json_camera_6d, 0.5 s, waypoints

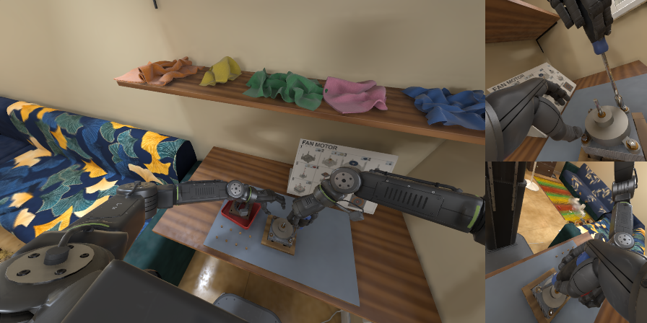R 188 199 517, 9 76 64, -99 12 -1, 19, tips 12 22 104, 20 51 105, 5 56 105, -9 36 47, -18 35 43. L 134 194 654, 48 73 48, -86 48 13, 49, tips 13 -8 104, 20 -70 106, 5 -70 105, -8 -34 55, -18 -33 50. Base. Camera 755, 0 -70 -71
{"right": {"position": [0.188, 0.199, 0.517], "rotation": [0.084, 0.637, -0.766, -0.993, 0.121, -0.008], "gripper": 0.019, "thumb": [0.012, 0.022, 0.104], "index": [0.020, 0.051, 0.105], "middle": [0.005, 0.056, 0.105], "ring": [-0.009, 0.036, 0.047], "little": [-0.018, 0.035, 0.043]}, "left": {"position": [0.134, 0.194, 0.654], "rotation": [0.134, 0.478, -0.868, -0.864, 0.485, 0.134], "gripper": 0.049, "thumb": [0.013, -0.008, 0.104], "index": [0.020, -0.070, 0.106], "middle": [0.005, -0.070, 0.105], "ring": [-0.008, -0.034, 0.055], "little": [-0.018, -0.033, 0.050]}, "base": [0.000, 0.000, 0.000]}

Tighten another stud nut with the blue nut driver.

{"right": {"position": [0.187, 0.198, 0.516], "rotation": [0.470, 0.550, -0.690, -0.876, 0.383, -0.292], "gripper": 0.004, "thumb": [0.012, 0.032, 0.102], "index": [0.020, 0.049, 0.104], "middle": [0.005, 0.049, 0.102], "ring": [-0.008, 0.036, 0.047], "little": [-0.018, 0.035, 0.043]}, "left": {"position": [0.133, 0.194, 0.655], "rotation": [0.133, 0.478, -0.868, -0.864, 0.485, 0.134], "gripper": 0.050, "thumb": [0.013, -0.009, 0.105], "index": [0.020, -0.070, 0.106], "middle": [0.005, -0.070, 0.105], "ring": [-0.008, -0.034, 0.055], "little": [-0.018, -0.033, 0.050]}, "base": [0.000, 0.000, 0.000]}
